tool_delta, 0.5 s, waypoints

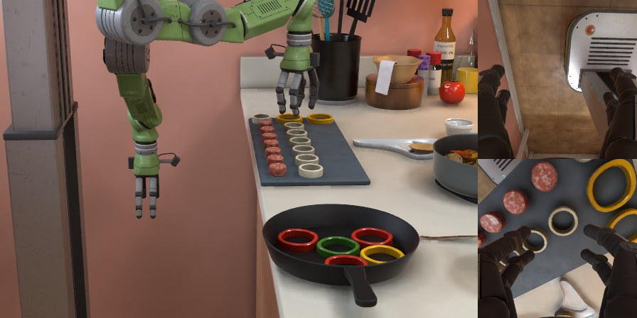R 143 462 1830, 0 100 -1, 52 1 85, 65, tips 19 -40 146, 18 41 147, -18 40 147, -18 -40 147. L -249 777 1979, 0 100 0, 4 0 -100, 126, tips 18 74 147, 18 -74 147, -18 -74 147, -18 74 147. Base. Camera 1455, 0 31 95, 100 0 0

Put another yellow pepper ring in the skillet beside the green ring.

R562579513499500503501t500500500i500500500m500501500r500499500 L500499500500500500500 B500500500
